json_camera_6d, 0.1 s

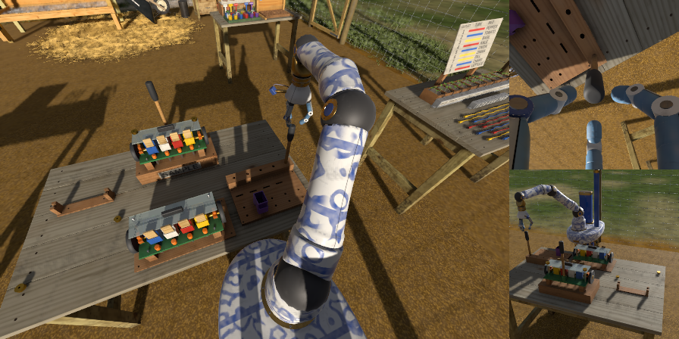R 153 -194 778, 0 64 77, 64 -59 50, 44, tips 0 -30 146, 26 15 146, -26 15 146. Base. Camera 784, 0 -64 -77
{"arm": {"position": [0.153, -0.194, 0.778], "rotation": [-0.769, -0.489, 0.411, 0.639, -0.589, 0.495], "gripper": 0.044, "thumb": [0.000, -0.030, 0.146], "index": [0.026, 0.015, 0.146], "middle": [-0.026, 0.015, 0.146]}, "base": [0.000, 0.000, 0.000]}

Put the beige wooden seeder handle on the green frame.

{"arm": {"position": [0.152, -0.191, 0.781], "rotation": [-0.772, -0.488, 0.407, 0.635, -0.593, 0.494], "gripper": 0.044, "thumb": [0.000, -0.030, 0.147], "index": [0.026, 0.015, 0.146], "middle": [-0.026, 0.015, 0.146]}, "base": [0.000, 0.000, 0.000]}
